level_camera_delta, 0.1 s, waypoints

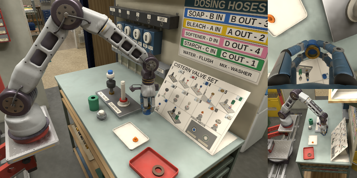R 69 547 769, 0 100 -1, -18 1 98, 20, tips 19 -18 146, 18 19 146, -18 19 146, -18 -18 146. Camera 621, 0 49 87, 100 0 0

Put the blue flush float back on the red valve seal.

R470426527500438501485t499516493i500477490m500477490r500523489
